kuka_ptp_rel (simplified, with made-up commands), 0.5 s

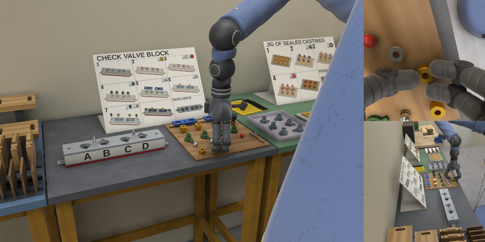R joints 116 39 -124 136 -65 2 46, 532 -184 21, 0 -1 -100, -72 69 -1, 8, tips 0 -17 158, 15 15 160, -15 13 160. Torso joints 638. Camera -52 579 520, 65 -65 -39, -71 -70 0

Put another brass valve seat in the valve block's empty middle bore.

PTP_REL {A1 5.00, A2 -0.19, A3 2.66, A4 -0.31, A5 -1.31, A6 6.88, A7 -3.15}
GRIP(0.0)
